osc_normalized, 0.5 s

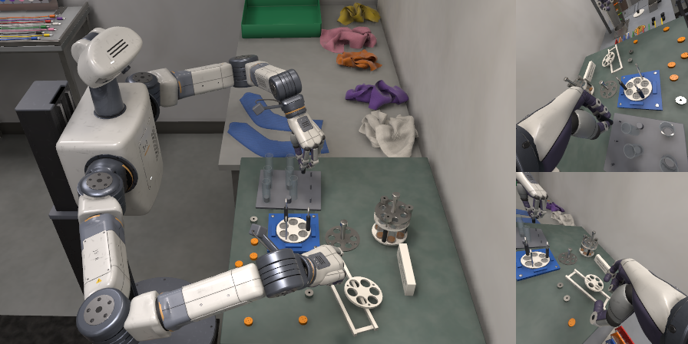R 558 -376 181, 0 30 -95, 82 55 18, 25, tips 16 19 106, 16 74 108, 7 43 74, -10 40 66, -21 39 60. L 538 40 143, 0 0 -100, -59 81 0, 3, tips 14 -37 125, 25 -54 126, 6 -56 125, -10 -41 61, -21 -40 56. Camera 495 -1081 1069, -6 76 -65, 100 4 -4

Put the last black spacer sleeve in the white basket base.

[0.000, 0.000, 0.000, 0.000, 0.000, 0.000, 0.48, 0.000, 0.000, 0.000, 0.000, 0.000, 0.000, 0.000, 0.000, 0.000, 0.000, 0.000, 0.000, 0.000, 0.000, 0.000, -0.191, -0.671, 0.181, -0.013, 0.009, -0.099, 1.00, 0.000, 0.000, 0.000, 0.000, 0.000, 0.000, 0.000, 0.000, 0.000, 0.000, 0.000, 0.000, 0.000, 0.000, 0.000]
